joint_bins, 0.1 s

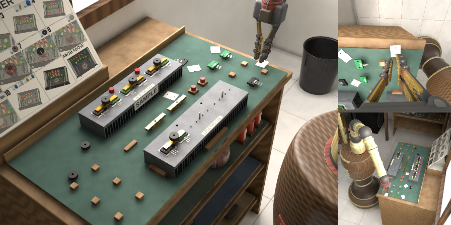R joints 96 25 36 80 10 47 -144, 1 -573 58, 14 11 -98, -65 76 0, 10. Torso joints 221. Base. Camera 616 502 890, -20 -72 -67, -96 28 -2

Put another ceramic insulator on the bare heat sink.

130 130 128 126 127 127 127 77 128 128 128 128
